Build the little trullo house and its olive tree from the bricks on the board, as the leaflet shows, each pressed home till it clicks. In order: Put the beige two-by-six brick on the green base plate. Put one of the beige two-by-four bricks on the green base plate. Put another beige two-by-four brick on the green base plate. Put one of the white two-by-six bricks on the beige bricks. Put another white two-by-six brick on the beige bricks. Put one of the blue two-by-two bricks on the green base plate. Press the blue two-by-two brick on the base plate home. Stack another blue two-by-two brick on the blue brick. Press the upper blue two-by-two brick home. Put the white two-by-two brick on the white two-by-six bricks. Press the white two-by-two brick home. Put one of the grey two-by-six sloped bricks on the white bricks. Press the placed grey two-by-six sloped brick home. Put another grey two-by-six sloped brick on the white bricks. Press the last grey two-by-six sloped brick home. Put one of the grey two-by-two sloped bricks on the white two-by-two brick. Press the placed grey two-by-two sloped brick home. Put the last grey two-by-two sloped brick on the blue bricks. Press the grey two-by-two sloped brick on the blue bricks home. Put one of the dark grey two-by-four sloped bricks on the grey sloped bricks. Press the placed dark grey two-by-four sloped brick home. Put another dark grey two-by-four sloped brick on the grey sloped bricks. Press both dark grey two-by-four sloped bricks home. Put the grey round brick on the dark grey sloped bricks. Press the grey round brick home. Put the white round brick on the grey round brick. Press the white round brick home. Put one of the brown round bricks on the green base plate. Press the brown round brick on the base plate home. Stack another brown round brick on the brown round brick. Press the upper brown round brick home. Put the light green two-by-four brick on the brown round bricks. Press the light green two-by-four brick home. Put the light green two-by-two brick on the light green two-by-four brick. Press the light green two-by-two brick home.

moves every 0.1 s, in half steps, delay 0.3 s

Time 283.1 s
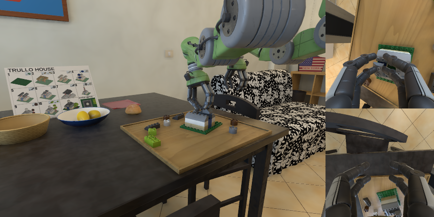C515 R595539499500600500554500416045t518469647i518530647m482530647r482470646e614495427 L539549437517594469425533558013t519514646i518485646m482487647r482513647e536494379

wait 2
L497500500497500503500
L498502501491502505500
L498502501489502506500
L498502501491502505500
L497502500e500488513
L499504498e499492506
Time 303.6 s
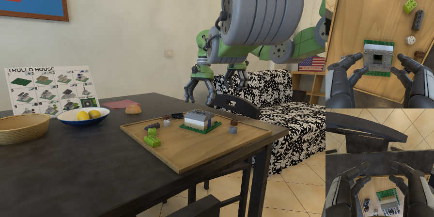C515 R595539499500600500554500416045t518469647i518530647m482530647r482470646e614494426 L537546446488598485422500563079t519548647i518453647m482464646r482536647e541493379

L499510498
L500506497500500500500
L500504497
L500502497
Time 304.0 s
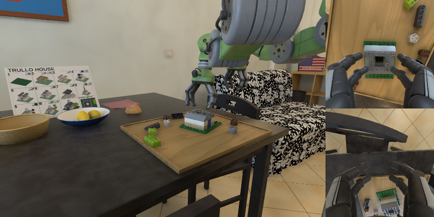C515 R595539499500600500554500416045t518469647i518530647m482530647r482470646e614494426 L538549445487598485425500566079t519548647i518453647m482464646r482536646e541495377

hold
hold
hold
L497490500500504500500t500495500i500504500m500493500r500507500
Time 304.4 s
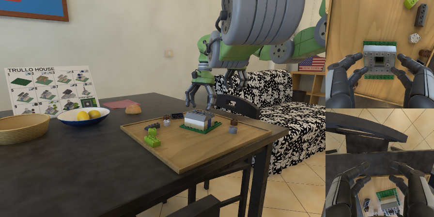C515 R595539499500600500554500416045t518469647i518530647m482530647r482470646e614494426 L538550445487598485425500566079t519548647i518453647m482464646r482536646e541495377

L495482504500510500500
L492478509502520499500t500496500
L489480514503532497500m500497500r500503500
L485482523503542497500
L482486528503550497500
L478488531503556495500
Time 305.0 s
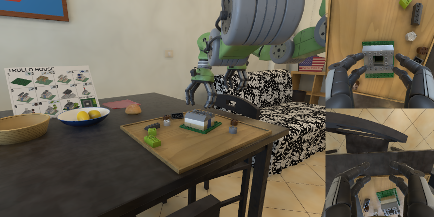C515 R595539499500600500554500416045t518469647i518530647m482530647r482470646e614494426 L537547447486598487432500573071t519543647i518456647m482458646r482542647e541493378

L478492531503558495500
L477494532503556495500e492486512
L477496532502556496500
L477498532502558496500
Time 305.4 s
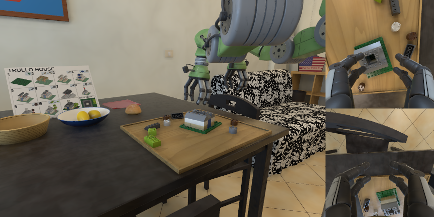C515 R595539499500600500554500416045t518469647i518530647m482530647r482470646e614494426 L533545453486599494464501593071t519543647i518456647m482458646r482543647e540491381

L478500531501558494500
L477500532501556494500
L477502532501556494500
L477506532501558494500
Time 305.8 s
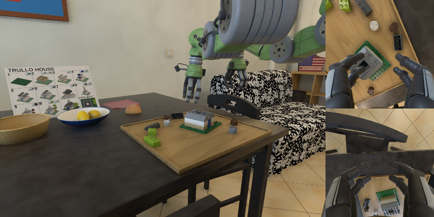C515 R595539499500600500554500416045t518469647i518530647m482530647r482470646e614494426 L528544461488599500506501600071t519543647i518456647m482458646r482543647e538488384

L478506531501558494500
L478508531499558496500
L478508533499558496500
L478512533499556496500
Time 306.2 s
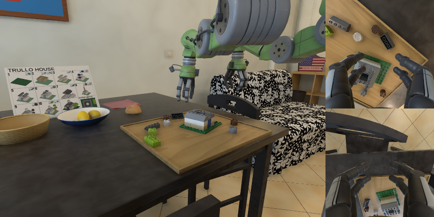C515 R595539499500600500554500416045t518469647i518530647m482530647r482470646e614494426 L524545467492600503541501591071t519543647i518456647m482458646r482543647e535487389

L477514532497556497500
L480518529497554497500
Re500498503 L480520526497550497500e485494541
L484526521499542498500
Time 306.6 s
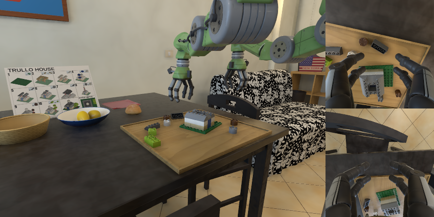C515 R595539499500600500554500416045t518469647i518530647m482530647r482470646e614494426 L520548475497600503575500566071t519543647i518456647m482458646r482543647e532483396

L487528519499534498500
L492526512500522500500
L495526504500512500500
L499522498
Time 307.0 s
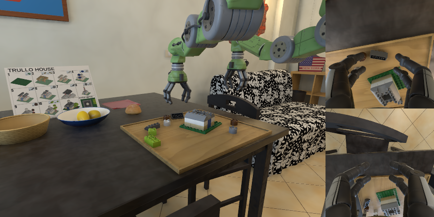C515 R595539499500600500554500416045t518469647i518530647m482530647r482470646e614494426 L516553481500600500594500535071t519543647i518456647m482458646r482543647e529481405

L499514498
L499508498
L500506497
hold
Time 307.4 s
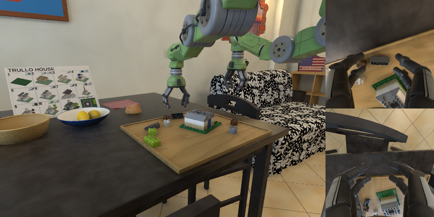C515 R595539499500600500554500416045t518469647i518530647m482530647r482470646e614494426 L515558483500600499597500524071t519543647i518456647m482458646r482543647e528480409

L500500497
hold
hold
hold
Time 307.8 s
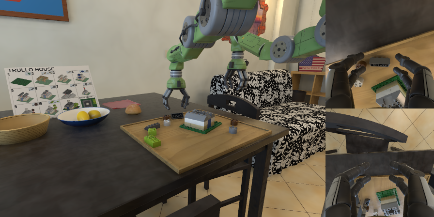C515 R595539499500600500554500416045t518469647i518530647m482530647r482470646e614494426 L515560483500600500597500524071t519543647i518456647m482458646r482543647e528481409

L501508494503500500500
L501516492506500501500
L501524492
L499526496
L499526498
L500520497
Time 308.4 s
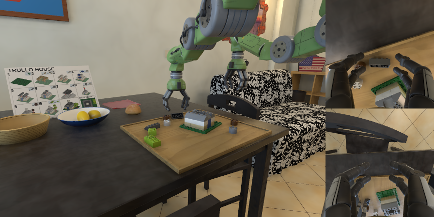C515 R595539499500600500554500416045t518469647i518530647m482530647r482470646e614494426 L515562483500600501597500524071t519543647i518456647m482458646r482543647e528483407

L500516497
L500508497
L500504497
L500502497
